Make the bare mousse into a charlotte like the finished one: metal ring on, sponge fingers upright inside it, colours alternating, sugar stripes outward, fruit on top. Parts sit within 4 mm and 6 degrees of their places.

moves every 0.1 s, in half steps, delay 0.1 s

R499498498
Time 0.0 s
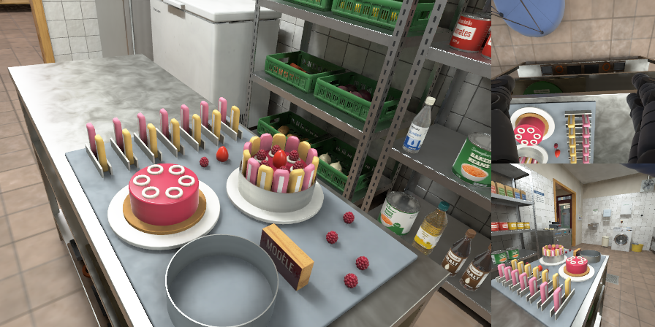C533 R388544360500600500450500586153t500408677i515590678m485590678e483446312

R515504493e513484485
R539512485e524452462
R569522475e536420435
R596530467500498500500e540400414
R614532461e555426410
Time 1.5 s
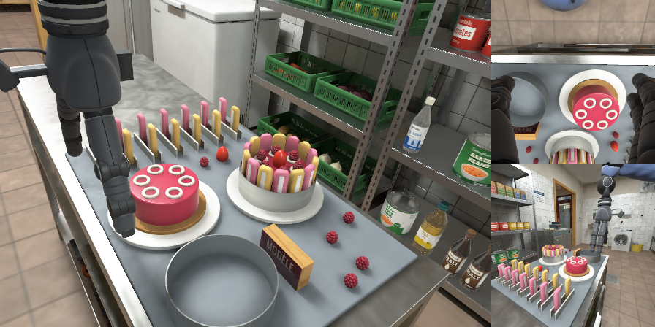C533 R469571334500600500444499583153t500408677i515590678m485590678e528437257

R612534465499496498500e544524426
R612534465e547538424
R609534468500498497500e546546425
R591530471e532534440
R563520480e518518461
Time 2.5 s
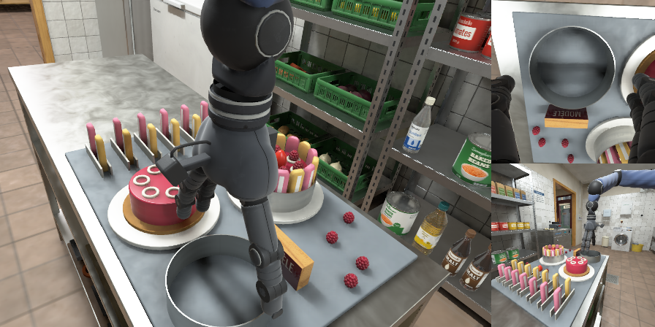C533 R504582323500600500442500582153t500408677i515590678m485590678e540447234

R497510500
R495528496
R495540496
R495546496
R496542498e508526507
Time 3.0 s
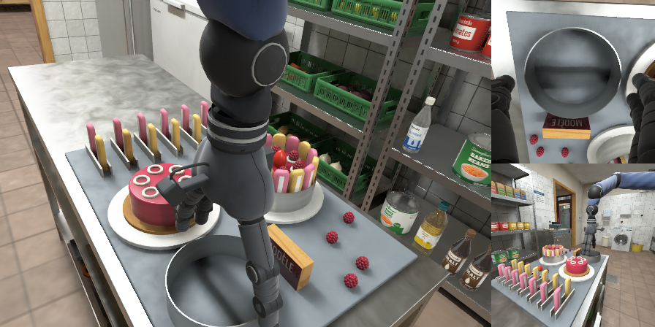C533 R503591322500600500442500582153t500408677i515590678m485590678e542454236

R497530500
R497516500
hold
hold
Rt500505500i500495500m500495500
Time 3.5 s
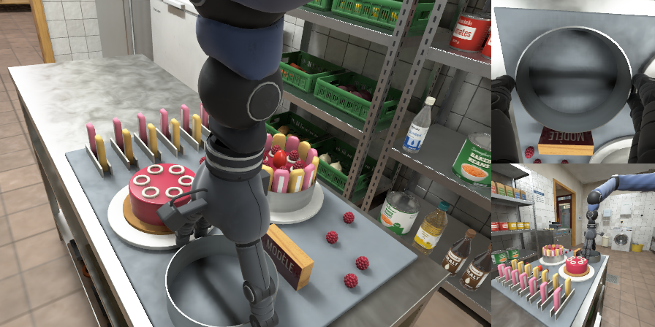C533 R503596322500600500442500582153t500408677i515590678m485590678e542456237

Rt500512500i500488500m500488500
Rt500511500i500489500m500489500
Rt500508500
Rt500501502i500500501m500500501
Rt500505503i500497502m500497502
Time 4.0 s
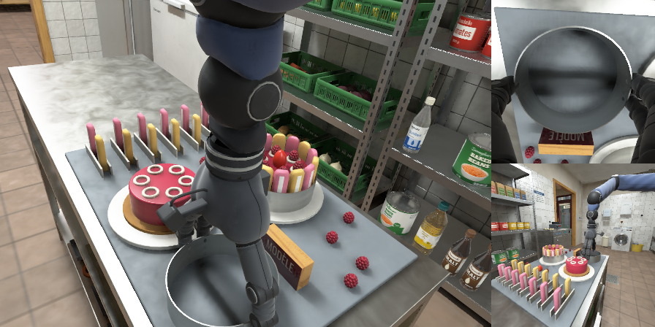C533 R503596322500600500442500582145t500415676i515582678m485583678e542456237

Rt500509504i500494503m500493503
hold
Rt500511502i500491502m500491502
Rt500510502
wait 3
R496496501
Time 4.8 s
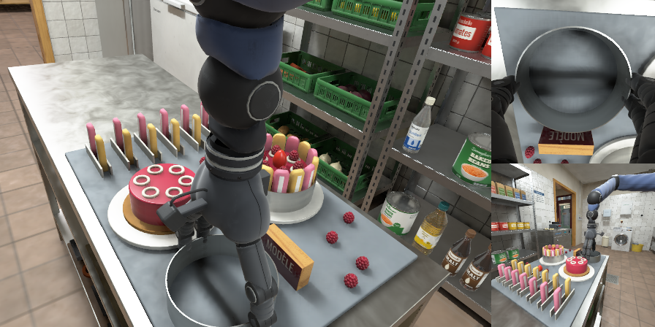C533 R503596322500600500442500582143t500416677i515582679m485582679e542456237

hold
R496496501
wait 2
R498468501
R495438504500498500500
R481422522500486500500
R465422547500472500500e469446536
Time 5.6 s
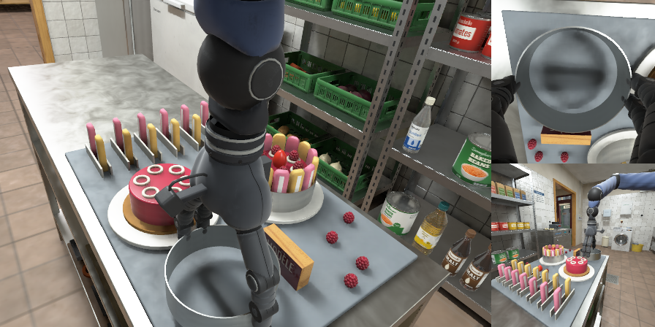C533 R502587323500600500440499580143t500416677i515582679m485582679e541449236

R450438573499462498500e461452567
R439462589499456498500e458472587
R435482592500456500500e455488597
R435492592500456500500e454494595
R435496592500454500500e449498594
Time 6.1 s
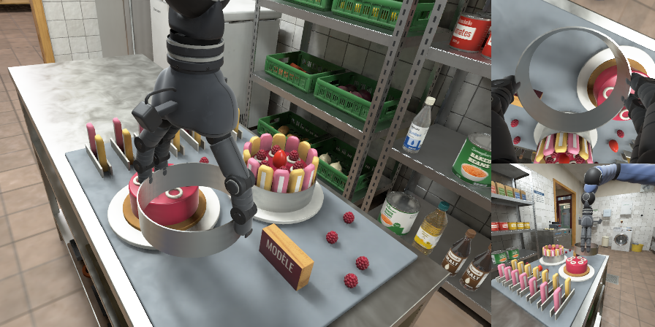C533 R488575345500600500414500552143t500416677i515582679m485582679e528441260

R435498590501456502500e447500588
R447498573501472502500
R463498551502486499500
R481498525
hold
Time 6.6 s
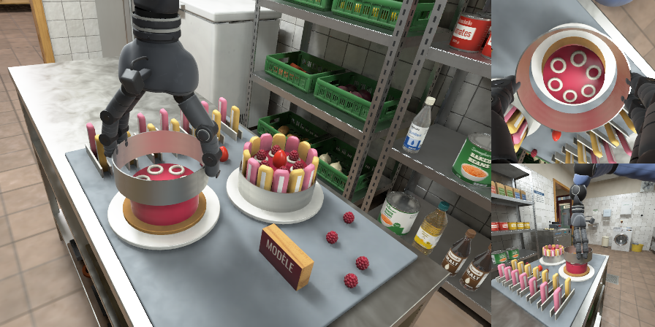C533 R474575365500600499403500525143t500416677i515582679m485582679e517441277

hold
hold
R502516499
R506536498
R506548498
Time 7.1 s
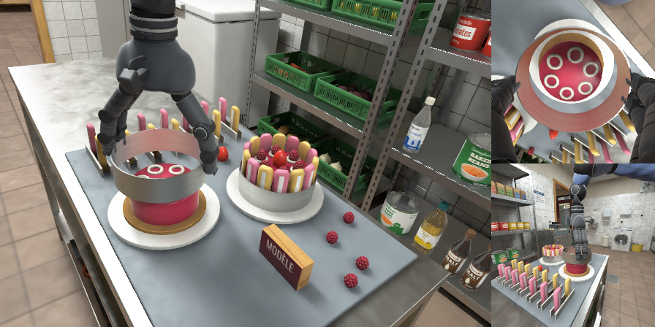C533 R475578364500600500403500526143t500416677i515582679m485582679e518444278

R502548499e505534514
R497540500e504528512
R496528501e503522508
R496514498e502514503
Re503506500
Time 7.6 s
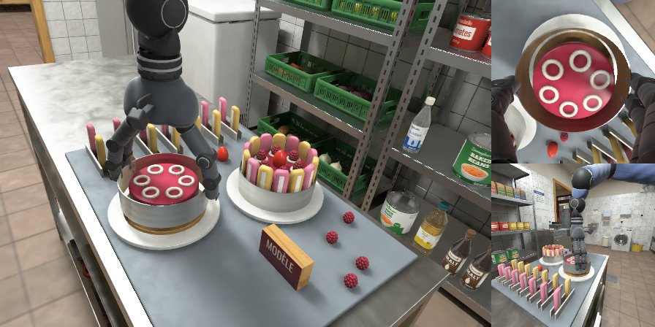C533 R476590364500600500403500526143t500416677i515582679m485582679e519450280

hold
hold
R498504501
R498510504
R497512502
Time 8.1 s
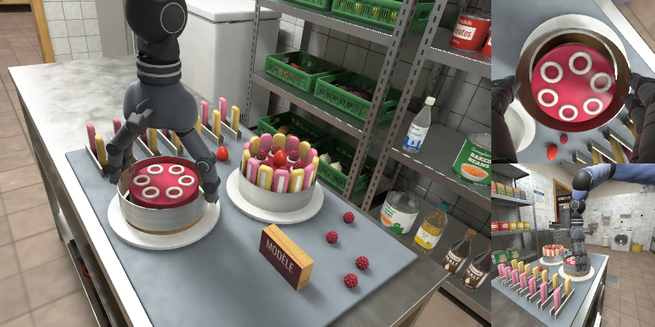C533 R476590364500600500403500526143t500416677i515582679m485582679e519451281

R498510501
R498506501
R497500500
hold
hold
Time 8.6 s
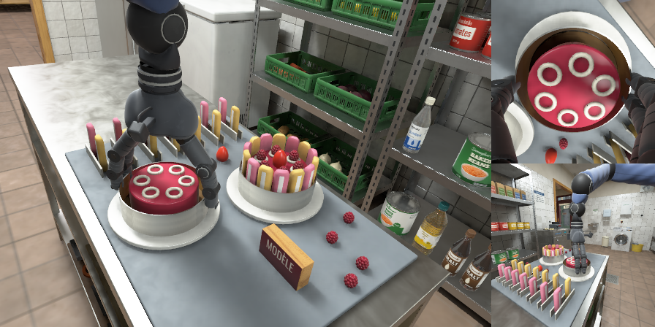C533 R476593364500600500403500526144t500416677i515582678m485582678e519452281

Rt500508502i500494501m500494501
Rt500503501i500498501m500498501
Rt500499500i500501500m500501500
Rt500498500i500502500m500502500
Rt500497500i500503500m500503500
Rt500496500i500504500m500504500
Rt500495500i500505500m500505500
Ri500504500
Rm500502500
hold
R498494501
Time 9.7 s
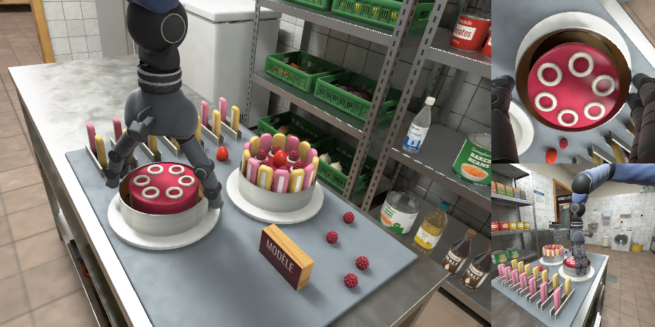C533 R476593364500600500403500526153t500408677i515590678m485590678e519452281

R497472500
R497446500t500504500i500496500m500495500
R497418500500498500500t500512500i500488500m500488500e493450480
R497402500i500489500m500488500e489436476
R498414501t500510499i500490499m500489499e490450480
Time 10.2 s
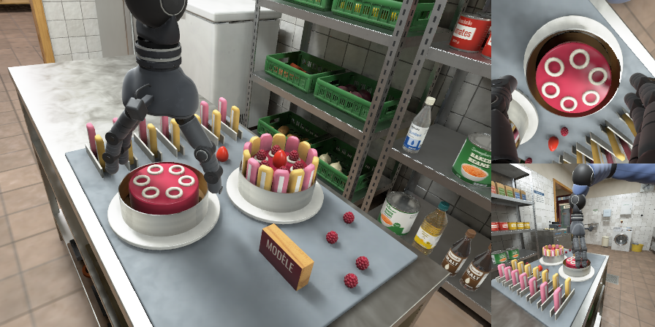C533 R476579364500600500403500525142t500417677i515581679m485581678e518441276

R498442501t500507500i500489500m500489500e492466486
R498470501t500506500i500489500m500488500
Rt500506500i500488500m500488500
Rt500507500i500489500m500488500
Rt500508500i500489500m500488500
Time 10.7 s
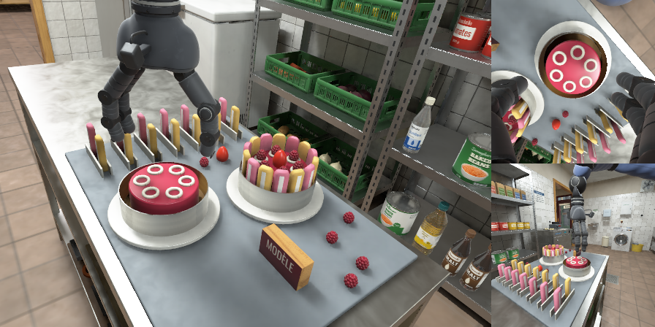C533 R476568364500600500403500525113t500428677i515564678m485563678e517436274

Rt500508500i500488500m500488500
Rt500509500i500488500m500488500
Rt500509500i500488500m500488500
Rt500509500i500488500m500488500 B501501502
Rt500509500i500488500m500488500 B504510512
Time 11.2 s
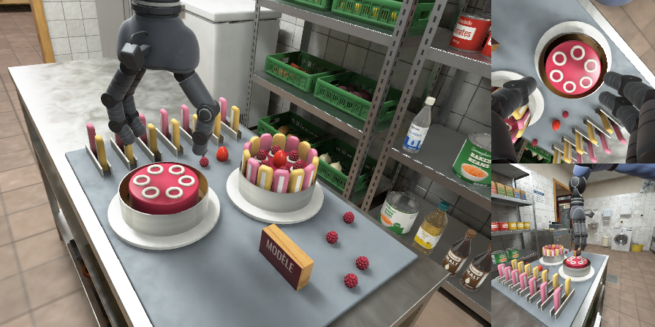C533 R476568364500600500403500525082t500441677i515547678m485545678e516436275

Rt500509500i500488500m500488500 B508525529
Rt500511500i500488500m500488500 B511537544
Rt500511500i500488500m500488500 B513543552
Rt500512500i500487500m500489500 B514543552
Rt500513500i500494500m500495500 B511535542
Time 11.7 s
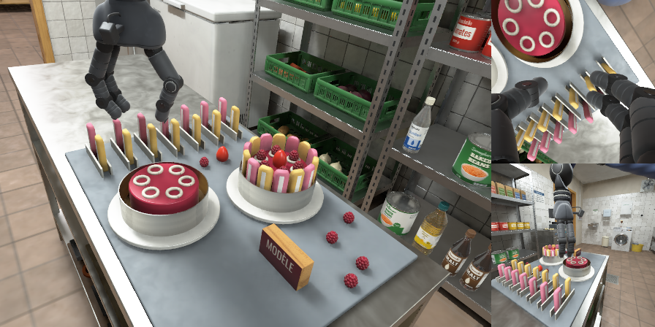C533 R452569397500600499401500511048t500457677i515528678m485527678e503436318

Rt500513500i500494500m500496500 B507521526
Rt500513500
Rt500502499i500497499m500497499
Rt500504498i500495499m500495499
Rt500502500i500499500m500499500
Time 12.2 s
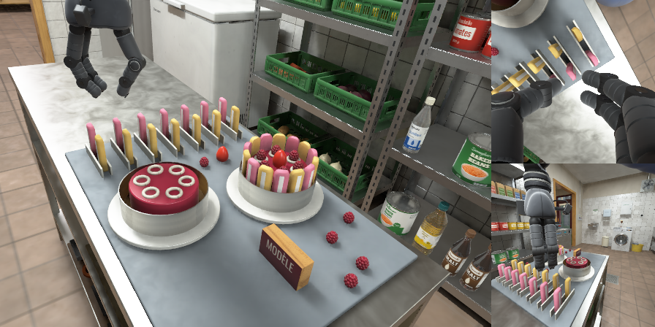C533 R441567408500600500400500504026t500472677i515520678m485520678e499435329

Rt500506499i500498499m500498499
Rt500508498i500496499m500497499
Rt500501500i500502500m500502500
Rt500500501i500501500m500501500
Ri500504501m500503501
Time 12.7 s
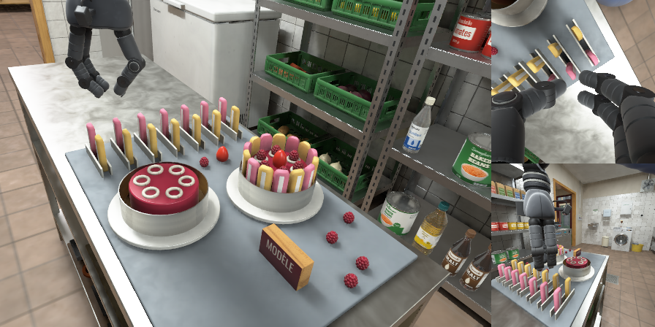C533 R441568409500600500400500504017t500479675i515518677m485518677e499436329

hold
R497504502500490500500
R496518505500466503500
R496528505500448503500
R498530507500438503500e487502512
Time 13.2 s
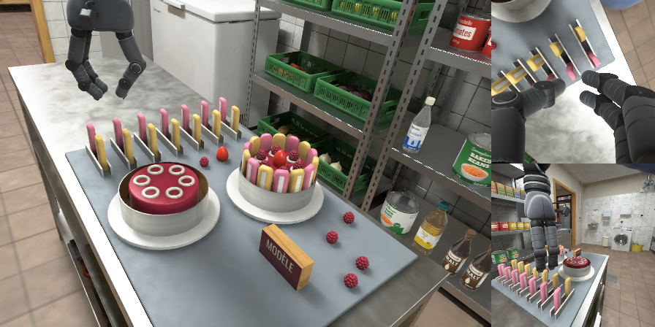C533 R441571409499600499401498487020t500478676i515520678m485520678e498437331

R498530507500436503500e484500515
R495528506500442503500e485504517
R496520505500458503500e490506513
R497508502500480503500
hold
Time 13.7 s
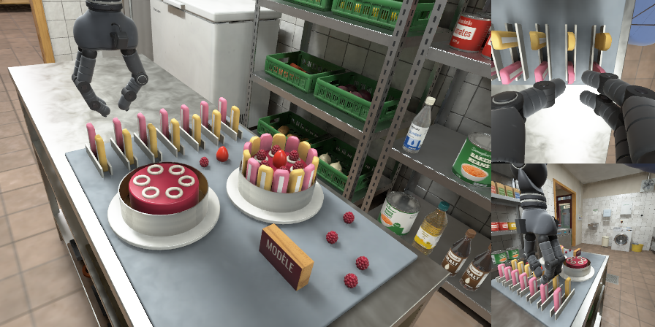C533 R441578411497600497419495441020t500478676i515521678m485520678e495437334

hold
R502520499502500499500
R504542499502498499500
R503544500
R500532500
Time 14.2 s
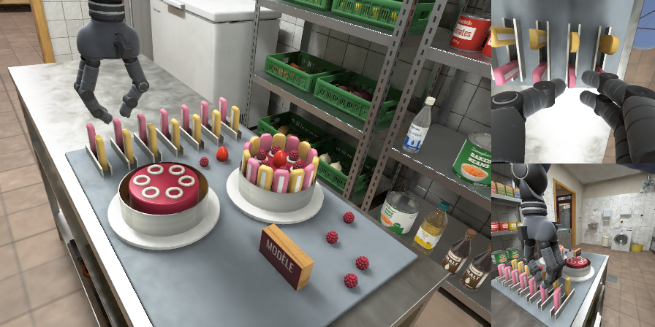C533 R441585411496600498420496440020t500478676i515521678m485520678e496441335

R496516498
hold
hold
Rt500504500i500496500m500497500
Ri500495500m500496500
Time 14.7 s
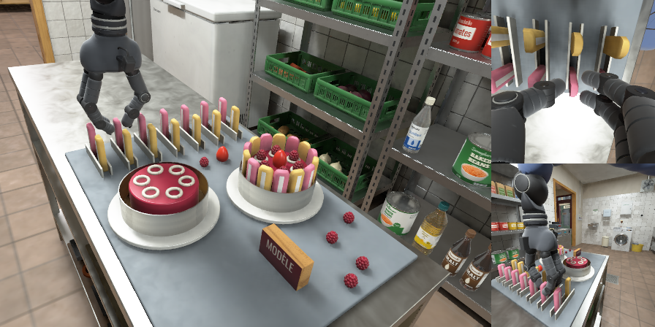C533 R441588411496600498420496440020t500478676i515521678m485520678e496443336

Rt500504500i500495500m500496500
Rt500504500i500495500m500496500
Rt500504500i500495500m500496500
Rt500504500i500495500m500496500
Rt500499500i500495500m500496500
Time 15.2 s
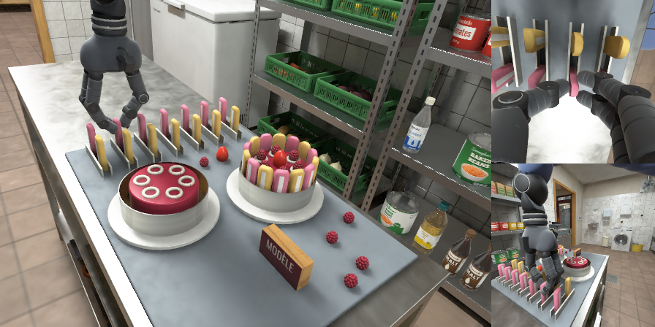C533 R442588411496600498420496440007t500485676i515513678m485514678e496443336

Rt500501500i500499500m500499500
Rt500504498i500498498m500499499
Rt500508497i500496498m500497499
Rt500509497i500494498m500495498
Ri500494498
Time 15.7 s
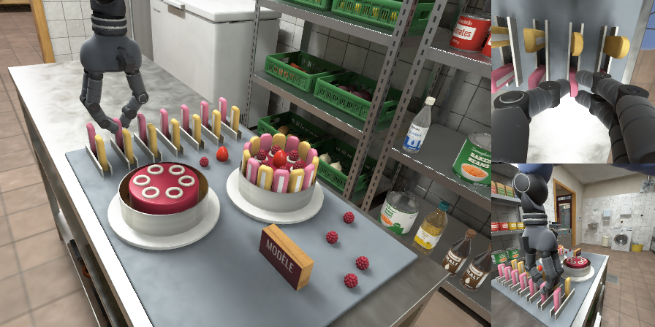C533 R442588411496600498420496440005t500486676i515512678m485513678e496443336

hold
hold
R497474500m500494498e492482496
R499444498499496498500
R506414488499482498500
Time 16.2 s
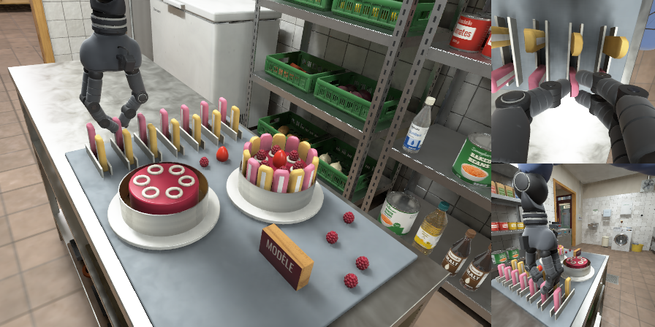C533 R442584411497600498420496440004t500486676i515512678m485513678e495438334

R516400475500466500500
R538418448500448500500e513422438
R556448422500434500500e521428426
R567474409500428500500e531442421
R569488405500428500500i500493497m500498499e533456422
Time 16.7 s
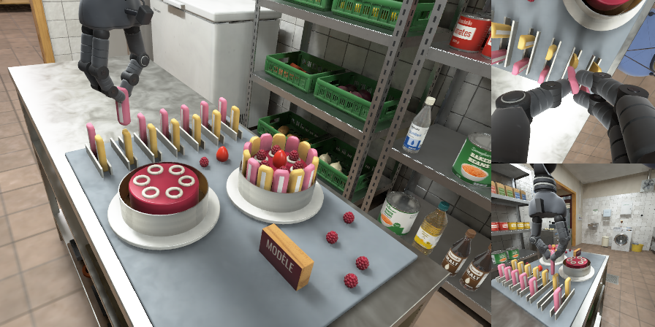C533 R452565397499600498455497411003t500487676i515512678m485511677e499418316

R570492404500428500500e532460420
R569492405499428498500e528462418
R570490404499428498500e527466417
R569492402497428500500e527468414
R567492406498432501500e527472414
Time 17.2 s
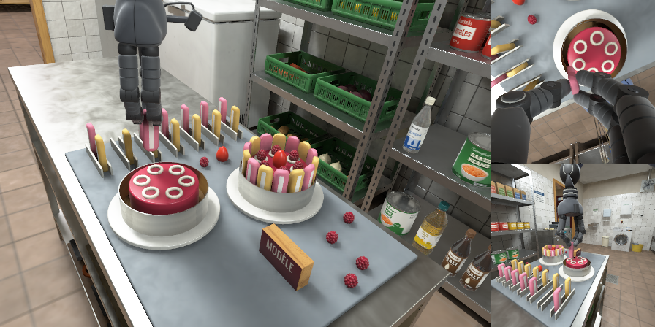C533 R472563370501600498524498403003t500487676i515512678m485511677e507406291

R563492414500440500500e529482415
R548494434499460498500e538504428
R529496455499482498500e544526446
R514496479e529522473
hold
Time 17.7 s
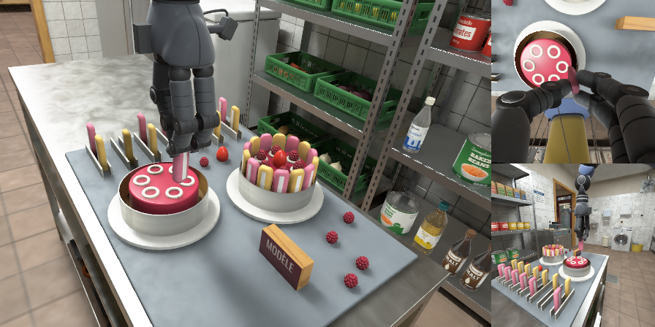C533 R485562351501600499559499419003t500487676i515512678m485511677e516407273

hold
hold
hold
hold
R495512504497522500500e532542506
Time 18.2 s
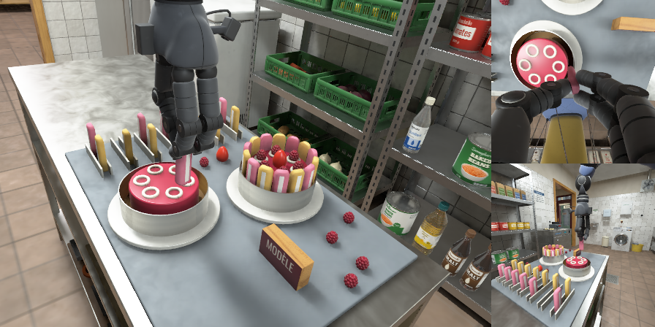C533 R485562351502600498559498419003t500487676i515512678m485511677e516407273

R492524506494544499500e557582512
R494536505494548502500e557588512
R497542502496542501500e538566517
R496550501497524500500e524552525
R494556499e517544525
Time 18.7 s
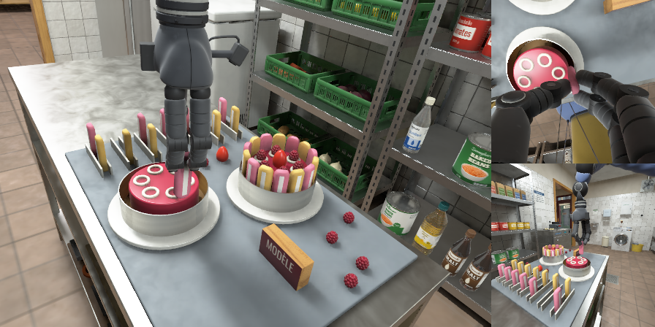C533 R485571352499600494527494404003t500487676i515512678m485511677e527425278

R497552500e516542521
R499542498e524552509
R499528498e527552499
R498518501e520542497
Re512522496
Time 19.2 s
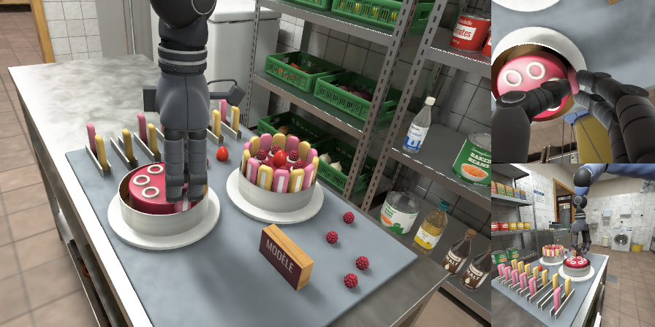C533 R485583352499600494526494404003t500487676i515512678m485511677e532437281

hold
hold
R497502500
hold
R495502496502500496500
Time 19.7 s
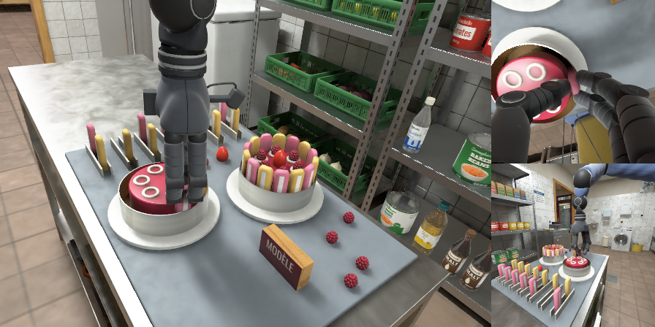C533 R485583352500600494526494404003t500487676i515512678m485511677e533437281

R492502496505498494500
R490502497507498492500
R490502497504498492500
R493500498
R496500498502500499500
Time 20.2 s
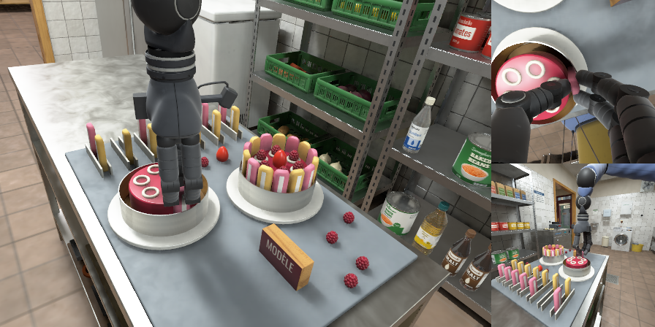C533 R484583351506600497527496404003t500487676i515512678m485511677e532436282

hold
hold
Rt500504498i500494498m500498499
Rt500501500i500498500m500499500
Rt500499500i500501500m500501500
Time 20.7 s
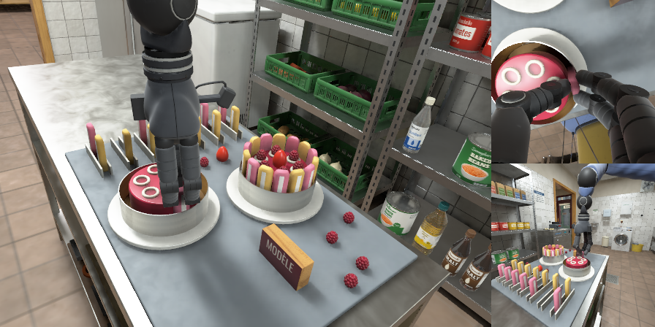C533 R484583351506600498527497404003t500487676i515512678m485511677e532436282

Rt500498500i500502500m500503500
Rt500497500i500504500m500504500
Rt500496500i500504500m500505500
Rm500503500
Ri500502500m500502501
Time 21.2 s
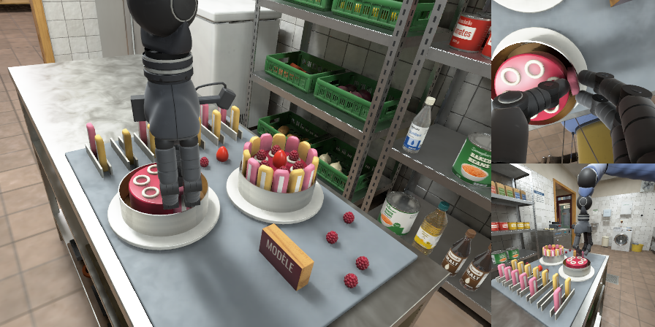C533 R484584351506600498527497404012t500482676i515517678m485516677e532436282

R496492501t500499500m500502501
R497468500t500499500
R494444505500504500500
R474442532498524501500e478472517
R452456566498548501500t500497500i500502500m500503500e468484557
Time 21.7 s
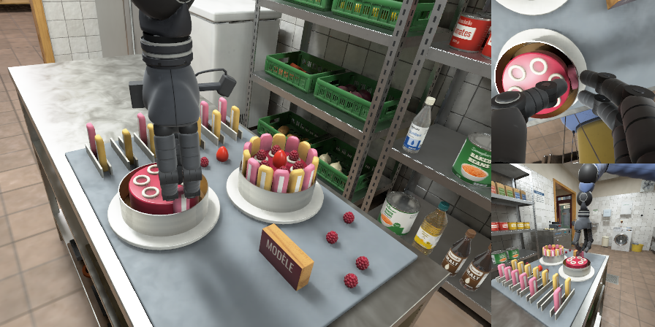C533 R483576352505600498524497403015t500481676i515518678m485518678e529431281

R435482592498566501500e467512588
R426508604498576504500i500502500m500502500e471538600
R424518605501582504500e471550597
R425516603502582503500e471554590
R425514600502580503500e468558587
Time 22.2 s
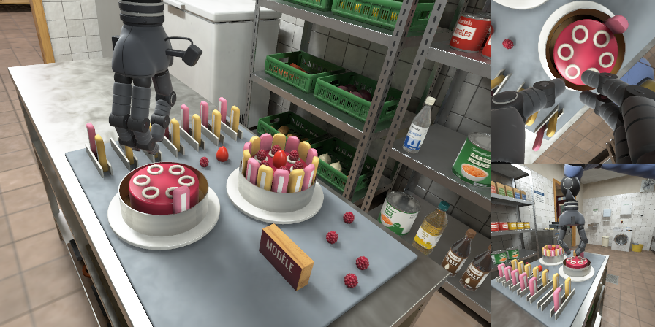C533 R465575379500600495456496410020t500478676i515520678m485520678e519439308

R427514596502574503500e469556579
R441512578503552500500
R462508552503526500500
R479502526503510500500
hold
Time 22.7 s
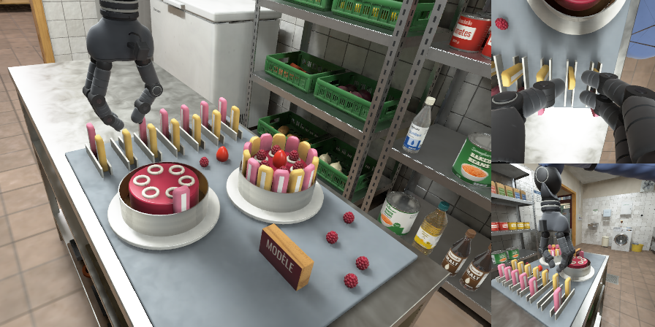C533 R450578400496600497419495441020t500478676i515520678m485520678e512448323

hold
hold
R498500501
hold
R497500502
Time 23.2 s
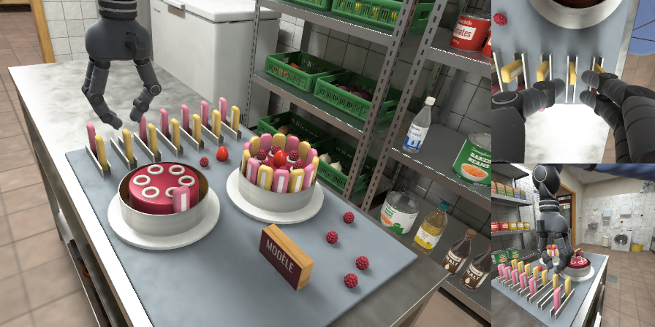C533 R450578400496600497419496441020t500478676i515520678m485520678e512448323

hold
hold
hold
R500522497500498500500
R502544496
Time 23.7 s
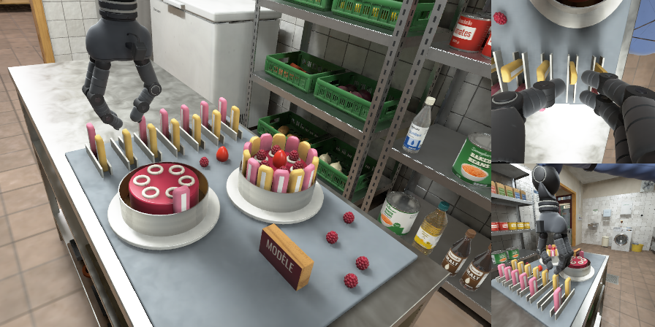C533 R450581400496600497420496441020t500478676i515520678m485520678e512449324

R500544497500498500500
R497530500
R496514501
R497502500
hold
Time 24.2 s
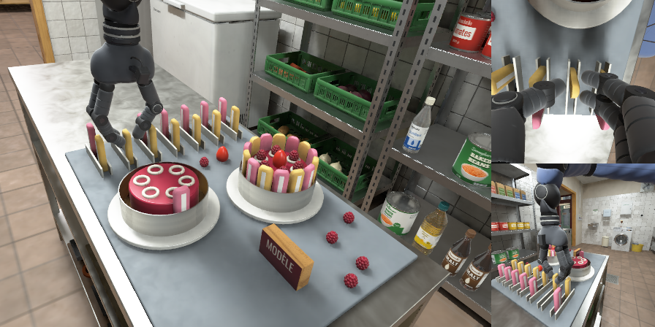C533 R450588399496600497420495440020t500478676i515520678m485520678e513455325

Rt500504500i500495500m500496500
Rm500495500
Rt500505500i500494500m500495500
Rt500505500i500494500m500495500
Rt500504500i500494500m500495500
